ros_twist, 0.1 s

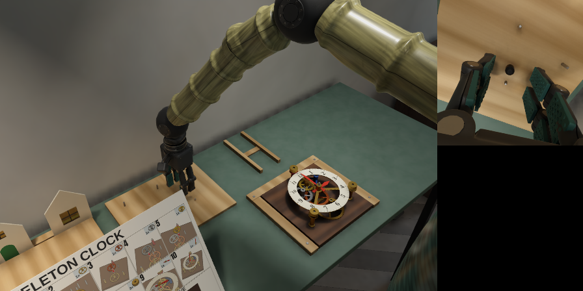R 855 25 67, 0 0 -100, 98 21 0, 50. Base. Camera 79 381 918, 65 -41 -64, -56 -83 -3

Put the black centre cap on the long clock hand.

twist: {linear: {x: 0.000, y: 0.003, z: -0.004}, angular: {x: -0.02, y: -0.03, z: -0.03}}
gripper: {position: 0.050}
cmd_vel: {linear: {x: 0.000, y: 0.000}, angular: {z: 0.00}}
